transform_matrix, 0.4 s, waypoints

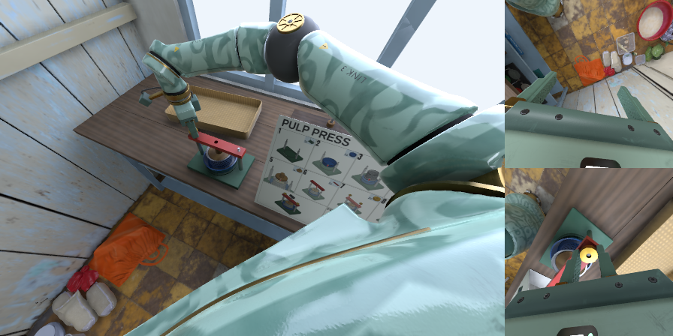R 600 -48 147, -2 0 -100, 100 -3 -2, 29. L 326 553 330, 0 0 -100, 0 100 0, 110. Base. Head -28 58. Camera 152 -32 557, 47 -25 -85, -47 -88 0
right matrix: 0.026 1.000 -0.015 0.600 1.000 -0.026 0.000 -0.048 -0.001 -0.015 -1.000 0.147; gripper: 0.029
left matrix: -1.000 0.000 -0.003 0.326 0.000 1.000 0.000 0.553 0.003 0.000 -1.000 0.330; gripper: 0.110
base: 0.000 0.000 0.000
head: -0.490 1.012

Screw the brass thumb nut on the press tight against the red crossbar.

right matrix: 0.790 0.612 -0.019 0.601 0.612 -0.791 0.000 -0.048 -0.015 -0.011 -1.000 0.148; gripper: 0.000
left matrix: -1.000 0.000 -0.003 0.326 0.000 1.000 -0.001 0.554 0.003 -0.001 -1.000 0.330
head: -0.487 1.012
